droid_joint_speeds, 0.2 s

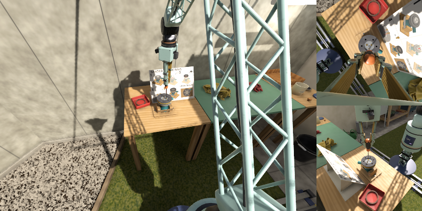R joints 1 33 93 -1 53 -54, 828 -16 306, 0 -1 -100, 80 -59 1, 31. Torso joints 162. Base. Camera 62 194 778, 73 -14 -67, -19 -98 0

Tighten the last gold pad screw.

[0.00, -0.02, 0.03, 0.01, -0.03, 1.52, 0.99, 0.000, 0.000, 0.000, 0.00]
